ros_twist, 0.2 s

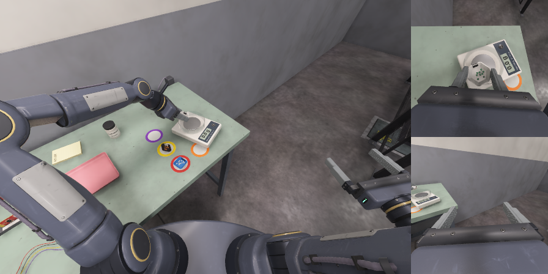R 291 -384 202, 98 15 -15, 18 -97 16, 110. L 548 121 103, 37 -50 -78, -80 -60 1, 52. Camera 48 3 577, 63 2 -78, 4 -100 0

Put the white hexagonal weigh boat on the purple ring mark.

right_twist: {linear: {x: 0.000, y: 0.000, z: 0.000}, angular: {x: 0.00, y: 0.00, z: 0.00}}
right_gripper: {position: 0.110}
left_twist: {linear: {x: -0.053, y: 0.198, z: -0.014}, angular: {x: 0.00, y: -0.01, z: 0.43}}
left_gripper: {position: 0.051}
